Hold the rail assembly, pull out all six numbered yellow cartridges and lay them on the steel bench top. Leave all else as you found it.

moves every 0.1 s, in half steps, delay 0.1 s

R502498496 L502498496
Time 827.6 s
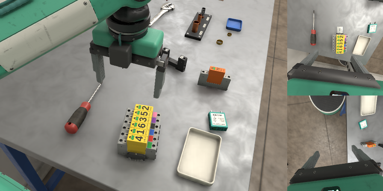C547 R607580346500600499406500534110e673537281 L495587340500600500594500465110e421560292

R496500498498502504500
R489502499494508508500 L502500496503498499500
R475508500490514515500 L503506495
R458512503486518522500 L504510493503498499500e498518504
R445518505483520523500 L504514493505496498500
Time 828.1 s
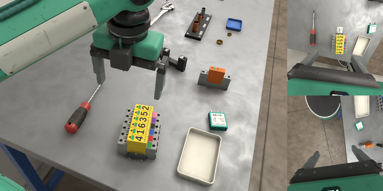C547 R603582347491599493409495542110e672540283 L496588339500600501594500466110e420561291

R436520509482520525500 L504516493505496498500
R432522509482520525500 L505516491504496500500
R433522507482522525500 L505518491504496500500
R433522507482522525500 L507518490505496498500
R433522507484520526500e473536524 L507516490504496497500
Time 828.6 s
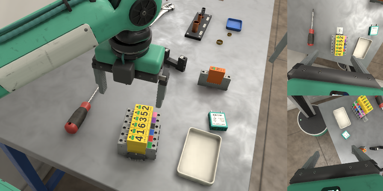C547 R585588349467592481422485561110e665550291 L497594338501600506595501470110e419566291

R432522509484520526500 L505516491504496497500e496520498
R432520509482522525500 L505518491505496498500e498522499
R432520509482522525500 L505518491
R432520509484520526500 L505516491504498500500
R434520510484522526500 L506516492505496498500
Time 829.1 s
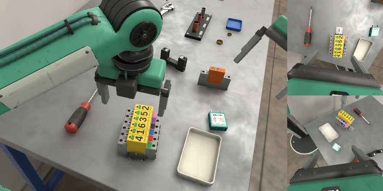C547 R565594353443578475440481578110e659561296 L498599336502600510596501473110e418571289

R432520509482522525500 L506518492505496498500
R434520510482520525500 L505518491503496499500
R434522510484520526500 L505518491504496497500
R434522510484522526500 L506516492505496498500
R432520509482522525500 L505516491504496500500
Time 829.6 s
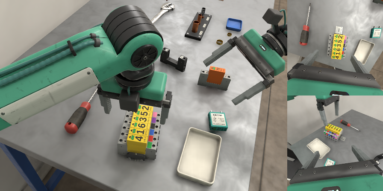C547 R546601356422558477462484591110e653575300 L499604335503599514597500477110e417575288

R434518508482522525500 L506516489504496500500
R436518509484522526500e472550506 L505516491505496498500
R443516509484522526500 L506514492505498498500
R453514507482522525500 L504512493505496498500
R468510506484518521500 L503508495
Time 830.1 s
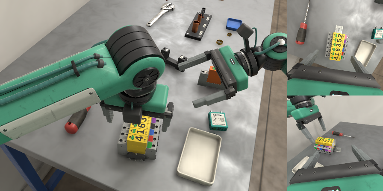C547 R529606359407535487484494599110e647589301 L500609333503598519598500480110e416577286

R478504502489514517500 L502504496503498499500
R489500499494510511500
hold
hold
hold
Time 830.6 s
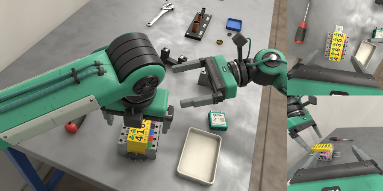C547 R524608360403524494494500600110e646598300 L500610333504598520598500481110e416579285

hold
R502496496 L502496496
R503496495 L503496495
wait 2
L501500498
L503512499
L503528499
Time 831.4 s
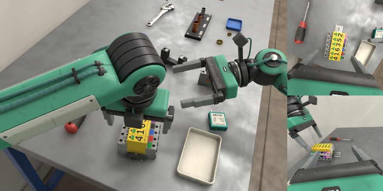C547 R524607360403525494494500600110e646598300 L500610332504598520598500481110e416579285

L504548500
L506560501
L504550500
L503530499500502500500
L501512498
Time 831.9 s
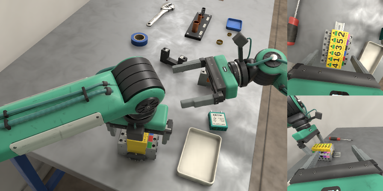C547 R524608360403525494494500600110e646598300 L501623333504598520598500481110e415580284

hold
hold
hold
L501498498500500500460
L501498498500500500460
L502498496500500500460
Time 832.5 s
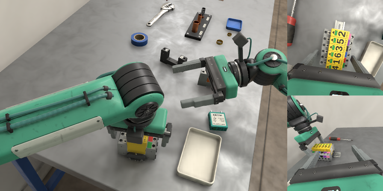C547 R524607360403525494494500600110e646598300 L501625333504598520598500480099e415581284

L502498496502500501490
L502496496502502501490
L501492498501504498490
L501488503501512498500
R500496496 L501484507502526501500
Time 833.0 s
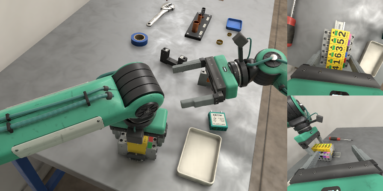C547 R524608360403524494494500600110e646598300 L501625333505598520598500479090e415581284

L504486514502534501500
L508490520503536499500
L508488523503536499500
L509488525503536499500
L511490526503536499500
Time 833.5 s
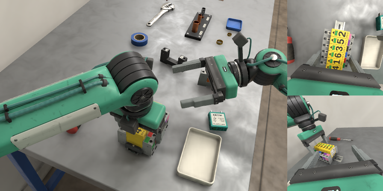C547 R524607360403525494494500600110e646598300 L502623338510598517587500450090e416580285

L509492525503534499500
L511492526503534499500
L510494528503536499500
L510494528503536499500
L510492528502536501500
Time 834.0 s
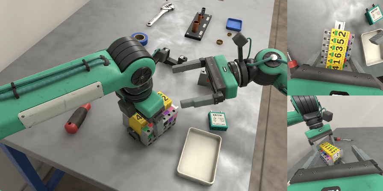C547 R524607360403525494494500600110e646598300 L505623346516598513564499424090e418575290

L513492527502536501500
L513494527503536499500
L511494526501536498500
L510494524501536498500
L508496520503534499500
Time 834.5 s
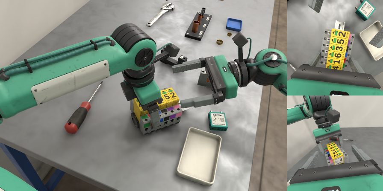C547 R524607360403525494494500600110e646598300 L508623355519598506534500406090e422570297

L506500514503534499500
L504502509501526498500
L504500502501514498500
L503500499500506500520
L501500498500504500500
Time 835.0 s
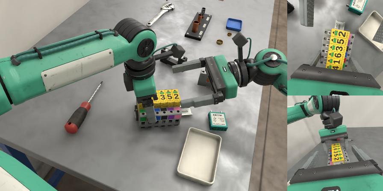C547 R524607360403525494494500600110e646598300 L509625359521598502508500400090e424568301

hold
hold
hold
hold
R486510497 L494492494500498496500
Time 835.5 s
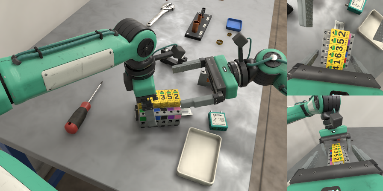C547 R524607360403525494494500600110e646598300 L509625359521598501506500400110e425568301

R470526497500498500500 L485484494500498491500
R448544495 L475476496502500488500
R441554496500498500500 L469470495501500485500
R453546495 L475474496501500485500
R472530497500498500500 L486482497501498489500
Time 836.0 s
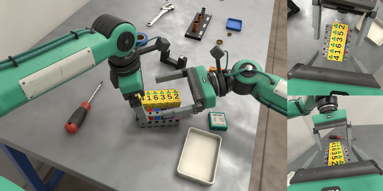C547 R513618359403525492492500600110e636603300 L503620358531595502507500400110e420573294

R488514496 L495490497
R496506495
R499502497
hold
hold
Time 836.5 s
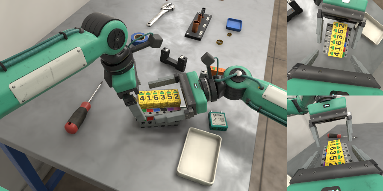C547 R510622359403524491491500600110e631606300 L502619358534594503508500400110e418575290

L502498496500500500460
L502498496500502500460
L501498498500502500460
L501496498500500500471
hold
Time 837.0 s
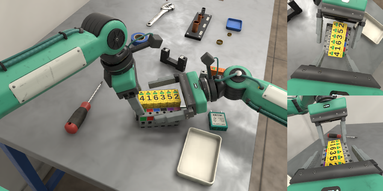C547 R510622359403525492491500600110e631606300 L502619358534594502507500400059e418575290

hold
hold
L501498498
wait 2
R499496497500500500460 L502498496500500500460
R499496497500500500460 L502498496500500500460
R502498496500500500460 L501498498500500500460
L502498496500500500490
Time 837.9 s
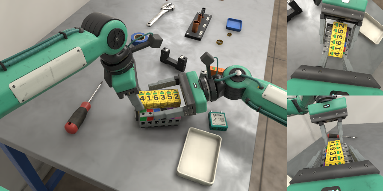C547 R510622359403525491491500600090e631606300 L502619358534594502507500400044e418575291

R502500496 L502498496500500500490
R502512496 L502498496500500500490
R501522498 L501496498
R503526499 L501490498
L501482498
L501472498
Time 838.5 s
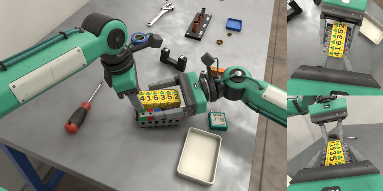C547 R510622359403523491491500600089e630607300 L502619358534594502507500400044e418575291

L501460498
L501444498
L501438498
L501458498
L502470501
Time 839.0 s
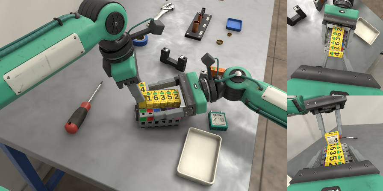C547 R510622359403523491491500600090e630607299 L502609358534594502507500400044e419573291

L501482503
R501526498
L500498500
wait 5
R503526499
L500500500
hold
hold
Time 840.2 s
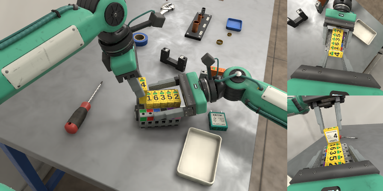C547 R510622359403523491491500600090e630607299 L502606358534594502507500400044e419573292

L493488501501500503509
L484482505500500509500
L471486516499500520500
L459494530497500530500
L448508547497500535500
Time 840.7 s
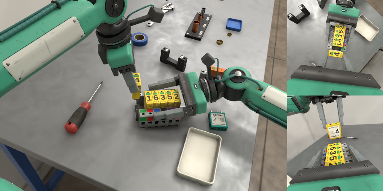C547 R510622359403523491491500600090e630607299 L497604361524597502507500400044e420571294

L439520560498500538500
L429526569498500538500e530468538
L428528573498500538500e533466540
L428528573498500538500
L428528573500500538500
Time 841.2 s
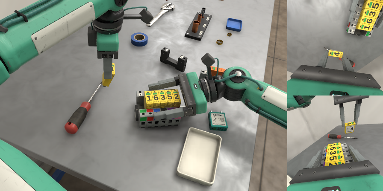C547 R510622359403523491491500600090e630607299 L479610378491600499507499400044e427563304

L428528573500502538500
L428528573498502538500e545482544
L428528573498500538500e552484550
L429526571501500537500
L435528563500502538500e551512550
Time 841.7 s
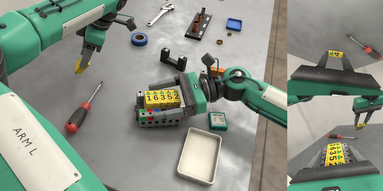C547 R510622359403523491491500600090e630607299 L459618398457590496507499400044e439558316

L444530554498502538500e552520548
L460536542498502538500e549526544
L471538530499502536500e544536541
L483534516500500530500e532534528
L493526505499500522500e525520518
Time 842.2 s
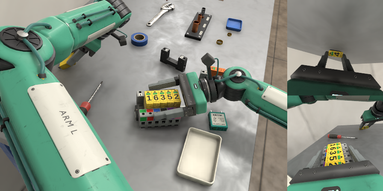C547 R510622359403523491491500600090e630607299 L447627410430571495507500400045e452564328

L500518500
L501512498501500503513
L498506499
L498502499
hold
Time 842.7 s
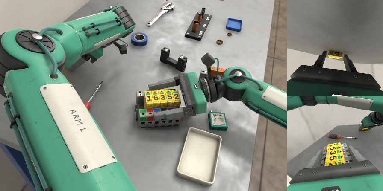C547 R510622359403523491491500600090e630607299 L447631411425566495507500400058e455567331

hold
hold
L504486500499500497500
L508472498500500496500
L517458489501500485500
L530454477501500473500
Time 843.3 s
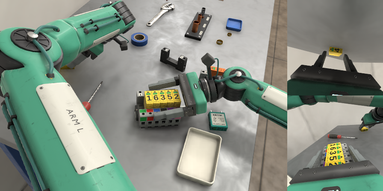C547 R510622359403523491491500600090e630607299 L448627410427568495507500400058e454565330

L547458462502500467500
L562468447504500463500e456486463
L573476435502500462500
L579482424502498462500
L581484423502498462500
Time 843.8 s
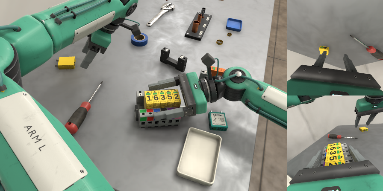C547 R510622359403522491491500600090e630607299 L464617396452588498506501400058e442562320

L581482423500500462500
L581482423500500462500e465508463
L581482423502498462500e469510465
L581482423502498462500e472510467
L580484425500500462500
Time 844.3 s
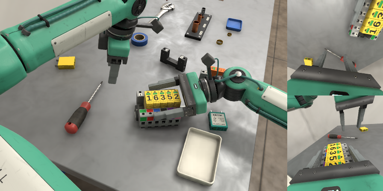C547 R510622359403522491491500600090e630607299 L486612375485599500507501400058e431565309

L577490432501500460500
L568502441501498460500
L555516457500500462500
L543528471501500464500
L529532484501500469500
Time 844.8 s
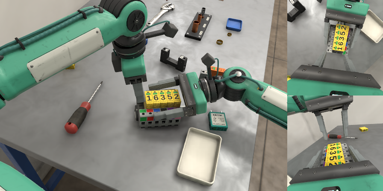C547 R510622359403522491491500600090e630607299 L503613360521598502507501400058e423570299

L514530494501500478500
L507522499500500487500
L504512500
L503506499
hold
